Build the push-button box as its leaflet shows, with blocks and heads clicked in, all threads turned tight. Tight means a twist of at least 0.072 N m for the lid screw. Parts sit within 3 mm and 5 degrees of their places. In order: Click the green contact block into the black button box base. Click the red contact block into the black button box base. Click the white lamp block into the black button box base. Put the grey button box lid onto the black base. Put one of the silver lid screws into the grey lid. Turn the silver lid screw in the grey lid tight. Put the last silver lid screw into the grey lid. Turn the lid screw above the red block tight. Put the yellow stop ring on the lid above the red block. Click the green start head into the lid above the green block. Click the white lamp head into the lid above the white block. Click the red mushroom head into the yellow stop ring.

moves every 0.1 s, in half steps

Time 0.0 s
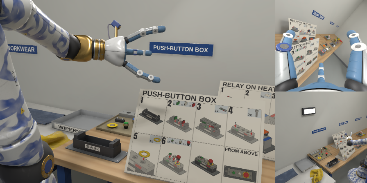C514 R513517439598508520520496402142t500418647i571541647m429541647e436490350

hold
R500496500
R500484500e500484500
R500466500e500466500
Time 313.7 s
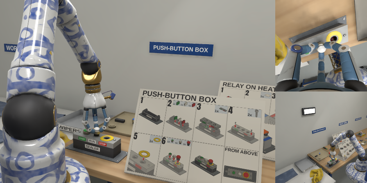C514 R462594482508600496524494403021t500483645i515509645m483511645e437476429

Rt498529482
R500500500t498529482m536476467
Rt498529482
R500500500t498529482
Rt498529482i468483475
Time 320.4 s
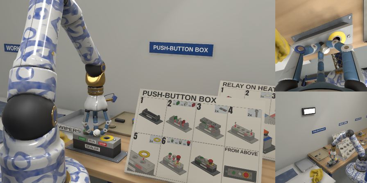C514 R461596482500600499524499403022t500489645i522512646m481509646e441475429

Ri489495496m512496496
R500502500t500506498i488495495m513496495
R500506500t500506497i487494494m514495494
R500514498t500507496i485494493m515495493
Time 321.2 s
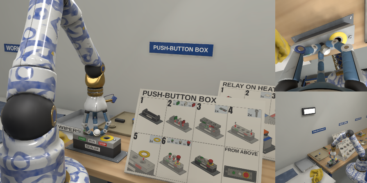C514 R460597483500600500525500403019t500491643i522509645m482508645e441476430

Rt500510495i481491491m518490491
hold
Rt500511495i482493492m517493491
R503518492
R503516492t500513494i480492491m519492490
R505508492t500513493i479492490m520492489
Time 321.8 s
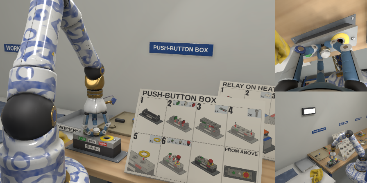C514 R460598483500600500525500403014t500492643i519507644m485505644e440477431

R505498492t500514493i478491489m521491488
R505496492t500515492i477491488m522491487
Rt500516491i476490486m523491485
hold
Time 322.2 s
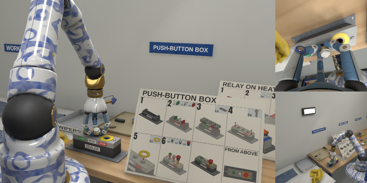C514 R460598483500600500525500403013t500492643i519507645m485505644e441477431

Rt500517489i474489484m525490483
R502498498500500500500
Rt500518489i473488483m526489482
Rt500518489i471487481m527488480
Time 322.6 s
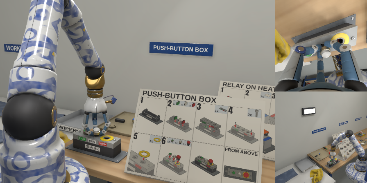C514 R460598484500600500525500403013t500493643i519507645m485505645e441477431

Rt500518489i470486480m528488480
R500500500500500500500i469486478m529487478
Rt500519488i469485477m530487477
R502500498i467484476m530486476
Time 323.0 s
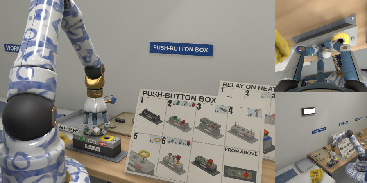C514 R460598484500600500525500403012t500495642i519508645m486506645e441477431

Ri467483475m531485475
R500500500t500519487i466483473m532485473
Ri465483472m533484472
Ri464482471
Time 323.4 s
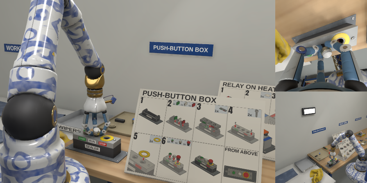C514 R460598484500600500525500403012t500496642i519509645m486506645e440477431

Rt500521485i464482472
Rt500521484i464482471m534483470
Rt500518487i466483474m531484474
Rt500497500i490498494m511496492
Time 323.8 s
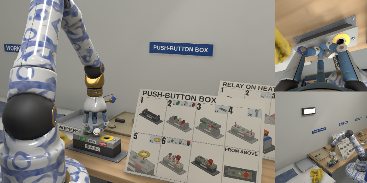C514 R460597485500600500525500403000t500501638i510499639m491503641e440477431

Rt500474507i511510505m489509503
Rt500466508i519518507m479515506
Rt500469508i518519507
Ri516517505
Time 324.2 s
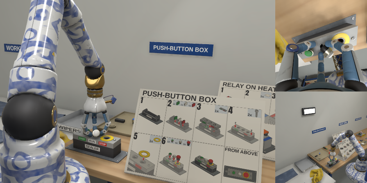C514 R460598484500600500525500403040t500471646i524512645m476514646e440477431

Ri506506501
Rt500499500i504504501m496502501
Rt500501500
Rm498501500
hold
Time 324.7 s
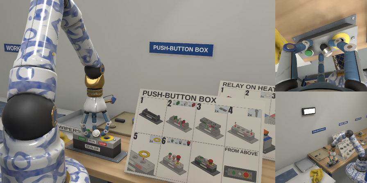C514 R460598484500600500525500403050t500466646i527515646m471517647e440477431

Ri504504502
hold
hold
R504496494i504505502m501499500
